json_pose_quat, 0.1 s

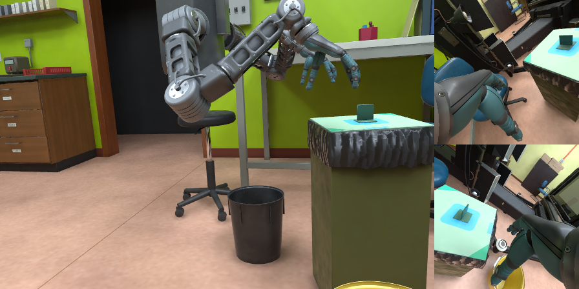R 502 -340 734, 0 0 -100, 100 0 0, 96, tips 15 -12 123, 21 106 124, 4 106 125, -13 107 122. L 438 138 727, 0 0 -100, -100 0 0, 96, tips 15 12 123, 21 -105 124, 4 -106 125, -13 -107 122. Base. Camera 525 -1387 792, -32 93 -20, 95 31 -7
{"right": {"position": [0.502, -0.340, 0.734], "rotation": [0.000, 0.707, 0.707, 0.000], "gripper": 0.096, "thumb": [0.015, -0.012, 0.123], "index": [0.021, 0.106, 0.124], "middle": [0.004, 0.106, 0.125], "ring": [-0.013, 0.107, 0.122]}, "left": {"position": [0.438, 0.138, 0.727], "rotation": [0.000, 0.707, -0.707, 0.000], "gripper": 0.096, "thumb": [0.015, 0.012, 0.123], "index": [0.021, -0.105, 0.124], "middle": [0.004, -0.106, 0.125], "ring": [-0.013, -0.107, 0.122]}, "base": [0.000, 0.000, 0.000]}

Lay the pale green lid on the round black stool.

{"right": {"position": [0.502, -0.341, 0.734]}, "left": {"position": [0.451, 0.120, 0.731], "rotation": [-0.003, 0.685, -0.728, 0.005], "gripper": 0.079, "thumb": [0.015, 0.000, 0.124], "index": [0.021, -0.091, 0.125], "middle": [0.004, -0.094, 0.125], "ring": [-0.013, -0.095, 0.122]}}
